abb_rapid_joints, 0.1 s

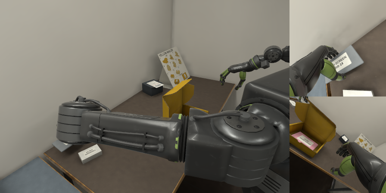R joints 53 94 -54 123 91 -39 0, 425 -325 1015, 18 10 -98, 85 48 20, 55, tips 15 12 124, 21 81 125, 3 82 126, -13 82 121, -27 84 109. L joints 89 44 -119 57 68 -35 58, 664 441 866, 7 5 -100, -92 -39 -8, 77, tips 15 -3 124, 21 -94 126, 4 -95 125, -13 -93 121, -28 -91 109. Torso joints 425. Base. Camera -73 454 1396, 78 -43 -46, -50 -86 -4
T_ROB_R: MoveAbsJ [53.2,94.0,-54.3,123.1,91.1,-39.0,0.5], vmax, fine, tool0;
T_ROB_R: g_MoveTo 54.7;
T_ROB_R: Set_thumb [14.9,11.8,124.1];
T_ROB_R: Set_index [20.6,81.2,125.2];
T_ROB_R: Set_middle [3.5,81.8,125.6];
T_ROB_R: Set_ring [-12.7,82.2,121.4];
T_ROB_R: Set_little [-27.5,84.4,108.9];
T_ROB_L: MoveAbsJ [89.3,44.3,-119.1,56.8,67.9,-35.1,58.1], vmax, fine, tool0;
T_ROB_L: g_MoveTo 77.1;
T_ROB_L: Set_thumb [15.3,-2.5,124.4];
T_ROB_L: Set_index [21.1,-94.4,125.6];
T_ROB_L: Set_middle [3.8,-94.8,125.5];
T_ROB_L: Set_ring [-12.7,-92.6,121.3];
T_ROB_L: Set_little [-27.7,-90.6,108.6];
Set_torso [425.0];
Set_base [0.0,0.0,0.0];

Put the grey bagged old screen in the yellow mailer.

T_ROB_R: MoveAbsJ [53.1,93.9,-54.5,123.1,90.8,-38.8,0.5], vmax, fine, tool0;
T_ROB_R: g_MoveTo 54.9;
T_ROB_R: Set_thumb [15.4,10.9,124.0];
T_ROB_R: Set_index [20.6,81.3,125.3];
T_ROB_R: Set_middle [3.4,81.7,125.6];
T_ROB_R: Set_ring [-12.7,82.3,121.4];
T_ROB_R: Set_little [-27.4,84.4,108.8];
T_ROB_L: MoveAbsJ [93.9,50.4,-120.2,70.8,46.5,-37.3,77.0], vmax, fine, tool0;
T_ROB_L: g_MoveTo 62.2;
T_ROB_L: Set_thumb [15.4,-20.1,124.4];
T_ROB_L: Set_index [20.9,-84.3,126.4];
T_ROB_L: Set_middle [3.8,-87.8,125.4];
T_ROB_L: Set_ring [-12.6,-90.0,121.3];
T_ROB_L: Set_little [-27.7,-90.5,108.6];
Set_torso [426.4];
